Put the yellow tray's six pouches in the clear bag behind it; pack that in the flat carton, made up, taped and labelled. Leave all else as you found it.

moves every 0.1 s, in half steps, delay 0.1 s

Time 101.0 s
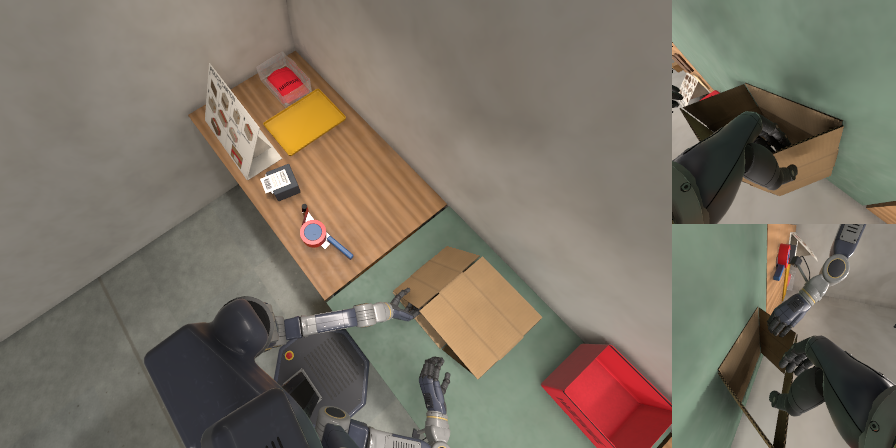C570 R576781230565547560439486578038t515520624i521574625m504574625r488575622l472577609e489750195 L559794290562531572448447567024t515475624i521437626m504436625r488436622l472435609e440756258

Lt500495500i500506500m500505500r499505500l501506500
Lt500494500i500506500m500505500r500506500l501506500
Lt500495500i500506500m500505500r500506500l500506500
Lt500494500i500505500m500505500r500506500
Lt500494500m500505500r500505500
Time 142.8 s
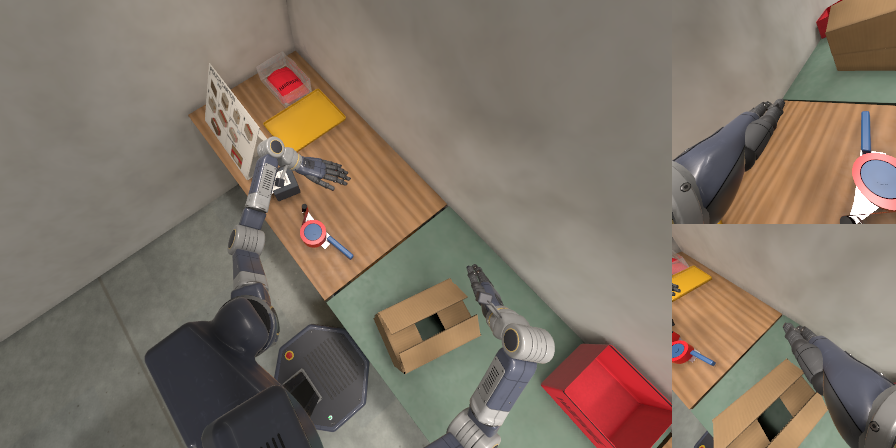C570 R575715282448585506556529577030t556604574i527643597m504654602r483645598l460623585e574717199 L476756386513599493401513499030t556396575i527357597m504347602r482355597l460376585e426719320

R510494559488524514500 L470568531504452509500
R508494558488524514500 L470568531504450509500
R505496535493516508500 L470568531504450509500
L473564531504454509500
L483540518504472505500
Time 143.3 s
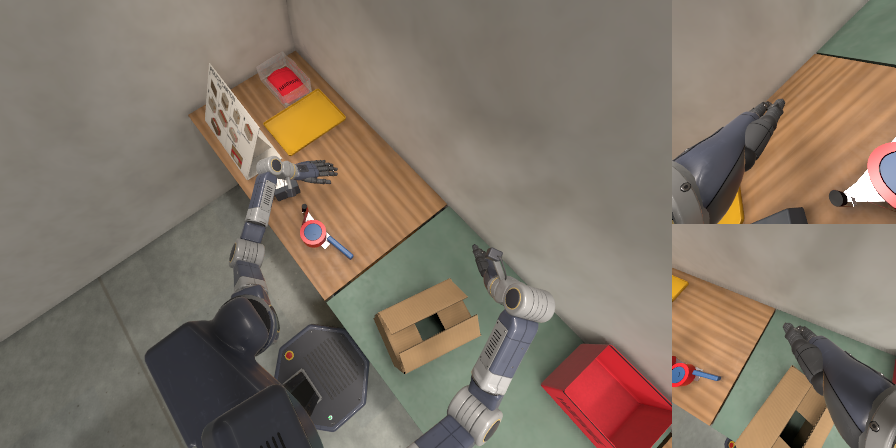C570 R577714296440580508565543562030t556604574i527643597m504654602r483645598l460623585e572706213 L468776396506600499412505454030t556396575i527357597m504347602r482355597l460376585e424729312

R500500493500500500500 L496512502503490502500
hold
hold
hold
R499498497
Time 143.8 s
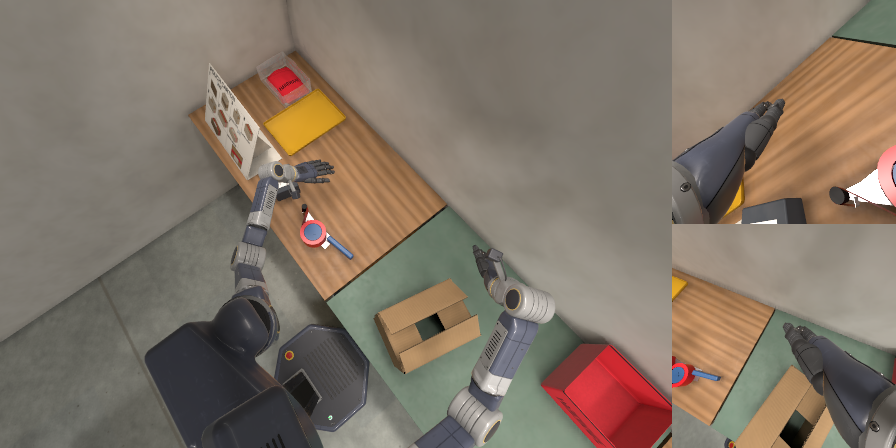C570 R577714296440580508565543562030t556604574i527643597m504654602r483645598l460623585e572706213 L466780398504600501416504446030t556396575i527357597m504347602r482355597l460376585e425731311

L500496496
L501496494
R500498496
hold
hold
Ll499499498
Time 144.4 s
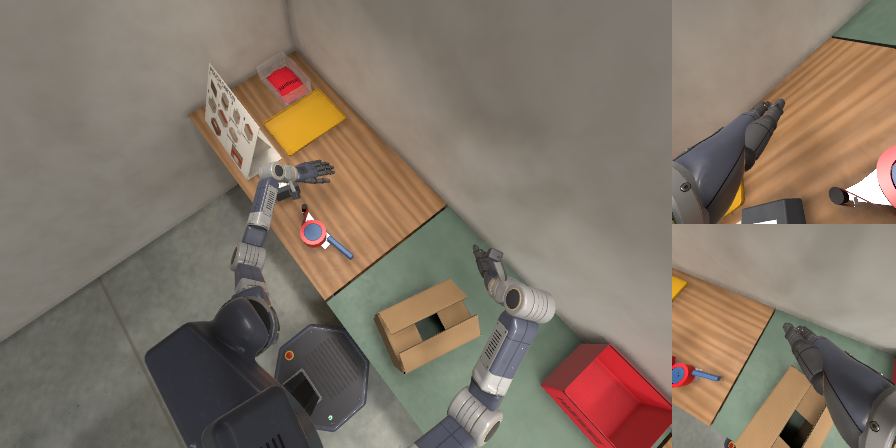C570 R577714296440580508565543562030t556604574i527643597m504654602r483645598l460623585e572706213 L467780398504600501416504446030t556396575i527357597m504347602r482355597l460376585e425731310

Lt511506502i499501502m500501501
Lt529533515i497505505m500504503r501502502l500499498
Lt525567532i496510509m500510505r503506505l503498498
Lt494595539i496509507m500516505r504508505l506498498
Lt448603524i497508505m500515502r504511505l508498498
Lt435579502i498505502
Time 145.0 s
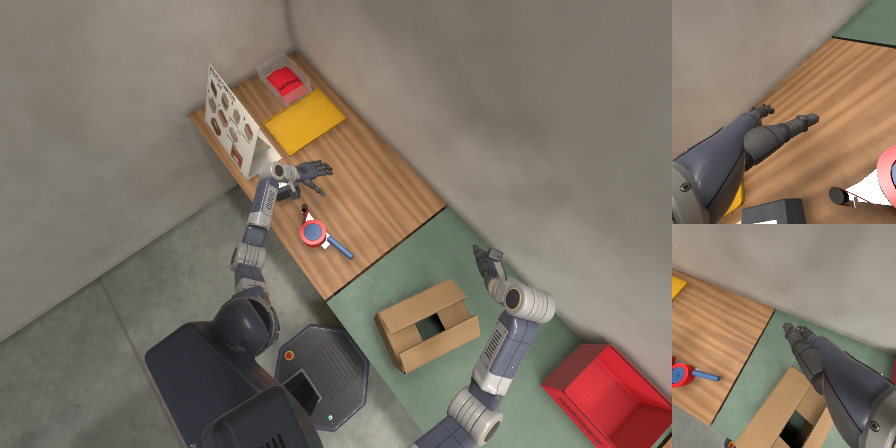C570 R577714296440580508565543562030t556604574i527643597m504654602r483645598l460623585e572706213 L467780398504600502416504446080t582456605i523365605m504358608r485361602l463376584e425731310

Lt454543491m500506500
Lt478519490m500503500
Lt494507494r500501500
Ri500495504m500500499 Lt496503497
Rt503498501i498477514m500487510r500494505l500498502 Lt498501498
